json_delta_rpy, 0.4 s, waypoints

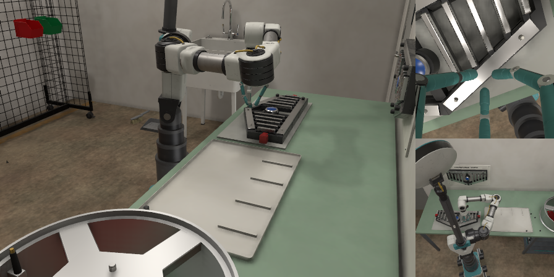R 367 -70 107, 1 1 -100, -95 -32 -2, 25, tips 0 -19 199, 16 9 199, -16 9 199. Base. Camera 349 -1563 611, -10 91 -41, 99 11 0

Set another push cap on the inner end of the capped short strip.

{"arm": {"position": {"x": -22.5, "y": -179.7, "z": 0.0}, "rotation": {"roll": -0.4, "pitch": 0.6, "yaw": -7.6}, "thumb": {"thumb_x": 0.0, "thumb_y": 0.6, "thumb_z": -0.1}, "index": {"index_x": -0.8, "index_y": -0.4, "index_z": 0.3}, "middle": {"middle_x": 0.6, "middle_y": -0.1, "middle_z": -0.3}}, "base": {"forward": 0.0, "left": -0.1, "turn_left": 0.0}}
